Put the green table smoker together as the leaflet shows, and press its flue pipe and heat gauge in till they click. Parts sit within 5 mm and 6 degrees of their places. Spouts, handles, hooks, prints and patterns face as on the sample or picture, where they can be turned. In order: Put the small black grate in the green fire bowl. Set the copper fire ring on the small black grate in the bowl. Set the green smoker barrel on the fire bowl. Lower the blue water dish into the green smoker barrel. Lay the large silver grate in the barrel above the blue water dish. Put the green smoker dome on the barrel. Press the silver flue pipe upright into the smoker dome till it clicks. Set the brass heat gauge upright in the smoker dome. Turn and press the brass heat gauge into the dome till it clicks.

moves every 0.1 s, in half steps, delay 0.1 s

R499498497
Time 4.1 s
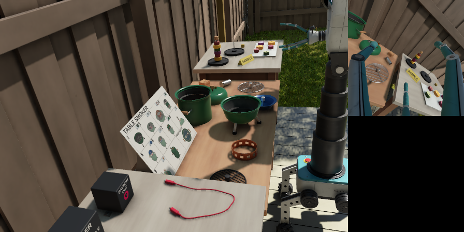C528 R649638715408508538537488592175t500404700i583548700m417548700e716554731

Rt500498499i502501499m498501499
Rt500490495i509505495m491505495
Rt500480490i517510489m483510489
Rt500477486i520512485m480512485
Rt500483489i515509488m485509488
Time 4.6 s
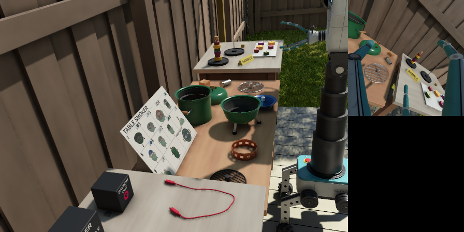C528 R648638715408508538537488592175t500392694i593553694m407553694e716554731

Rt500492494
hold
hold
Rt500501500
R501494498t500508503i494496503m506496503
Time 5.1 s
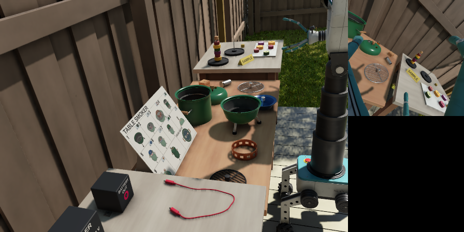C528 R648638715408508538537488592175t500375683i608562682m392562682e716554731

R501492498t500513507i489494508m511494508
Rt500513508i490494508m510494508
Rt500511508i491495507m509495507
Rt500512508i490494508m510494508
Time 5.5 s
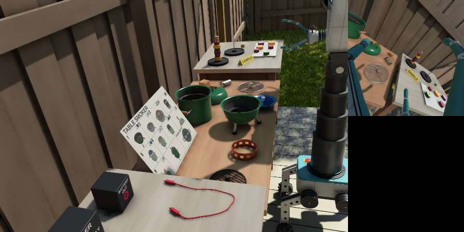C528 R649637715408508538537488592175t500390691i597556690m403556690e716553731

Rt500512507i488493508m512493508
Rt500513504i489493506m511493506
Rt500512502i489493503m511493503
Rt500510500i491495501m509495501
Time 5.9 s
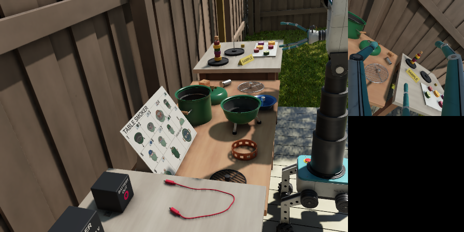C528 R649637715408508538537488592175t500407699i583548699m417548699e716553731

Rt500511500i490495500m510495500
R499496496t500512500i490494500m510494500
Rt500512500i490494500m510494500
Rt500512500i490494500m510494500
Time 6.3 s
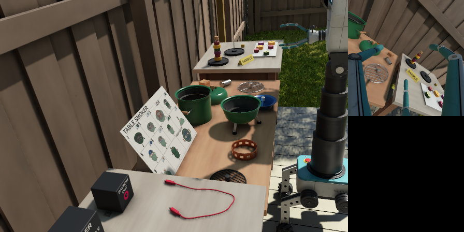C528 R649637715408508538537488592144t500423699i569540700m431540700e716553731

R499496496t500512500i490494500m510494500
Rt500512500i490494500m510494500
Rt500512500i490494500m510494500
Rt500512500i490494500m510494500
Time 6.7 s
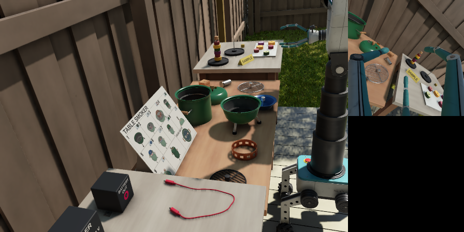C528 R649637715408508538537488592113t500440699i556532700m444532700e716553731

Rt500512500i489494500m511494500
Rt500512500i489494500m511494500
Rt500512500i489494500m511494500
Rt500512500i490494500m510494500
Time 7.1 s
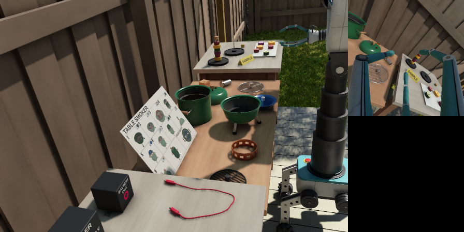C528 R649637714408508538537488592080t500456699i542524699m458524699e716553731

Rt500505500i490494500m510494500 B500505500
Rt500503500i496498500m504498500 B500515500
B500529500
Rt500508499i493496499m507496499 B501541500
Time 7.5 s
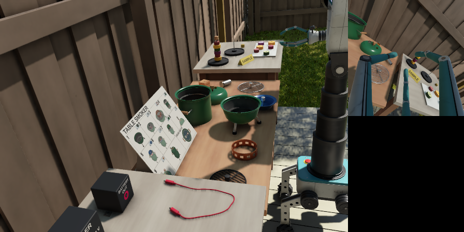C528 R648637712408508537537489592060t500465700i532518700m468518700e715553728

Rt500501500i499499500m501499500 B501551500
Ri499500500m501500500 B501558500
B500562500
B500564500
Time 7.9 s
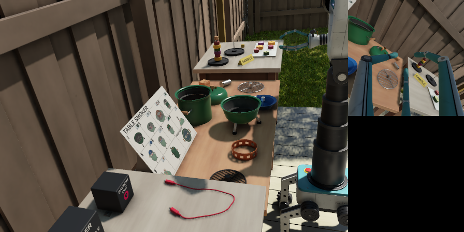C528 R641637693408508537536488592055t500467699i529517699m471517699e708553709

B501562500
B501558500
B501552500
B500545500
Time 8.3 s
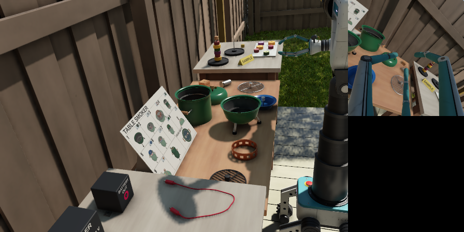C528 R630636663408508538537488592055t500466699i529517699m471517699e699553683

B500534500
B500522500
B501510500
hold
